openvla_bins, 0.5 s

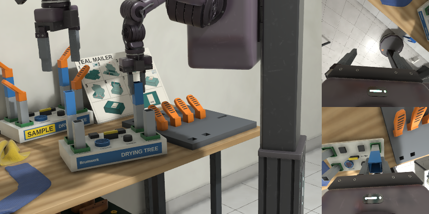R -85 -61 1778, 5 96 27, 92 -15 37, 31. L -225 -105 1121, 5 96 26, 36 -26 90, 110. Base. Camera 616, -4 -96 -26

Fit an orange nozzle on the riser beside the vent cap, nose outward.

128 126 127 128 128 128 107 128 128 128 128 128 128 255 128 128 128
